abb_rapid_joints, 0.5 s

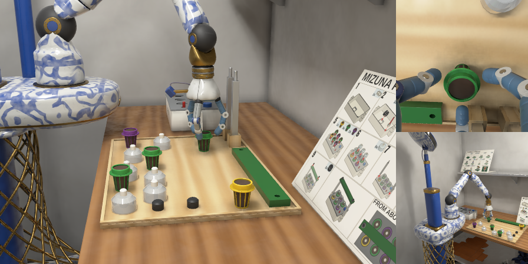R joints 2 45 -30 110 38 34 -118, 462 -191 66, 2 -1 -100, 47 88 0, 59, tips 0 -37 147, 33 18 147, -32 19 147. Torso joints 585. Base. Camera 278 -1319 394, 14 95 -28, 99 -15 0
MoveAbsJ [1.7,44.5,-29.9,109.7,37.6,34.5,-118.0], vmax, fine, tool0;
g_MoveTo 58.5;
Set_thumb [0.0,-37.4,146.8];
Set_index [32.6,18.4,146.8];
Set_middle [-31.8,18.8,146.9];
Set_torso [584.8];
Set_base [0.0,0.0,0.0];

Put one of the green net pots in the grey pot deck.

MoveAbsJ [1.9,44.7,-29.6,109.7,37.8,34.1,-118.2], vmax, fine, tool0;
g_MoveTo 47.1;
Set_thumb [0.0,-31.4,146.8];
Set_index [27.6,16.4,146.8];
Set_middle [-26.8,15.8,146.9];
